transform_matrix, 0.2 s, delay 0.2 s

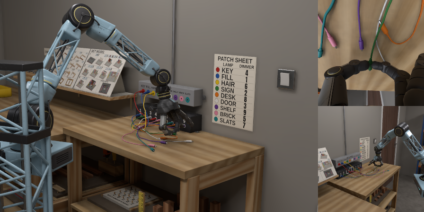R 609 -397 49, 1 -25 -97, 97 -25 7, 4, tips 0 -16 157, 30 125 157, 0 11 160, -30 126 155. Base. Camera -1297 -1089 573, 91 37 -19, 38 -93 1
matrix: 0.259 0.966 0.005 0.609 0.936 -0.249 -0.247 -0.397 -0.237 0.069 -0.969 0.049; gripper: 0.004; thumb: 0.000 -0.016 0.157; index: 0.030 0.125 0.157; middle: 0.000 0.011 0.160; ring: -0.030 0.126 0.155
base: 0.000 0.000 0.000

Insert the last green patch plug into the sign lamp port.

matrix: 0.046 0.990 0.136 0.659 0.973 -0.013 -0.230 -0.351 -0.226 0.143 -0.964 0.115; gripper: 0.000; thumb: 0.000 0.006 0.142; index: 0.030 0.126 0.156; middle: 0.000 -0.024 0.132
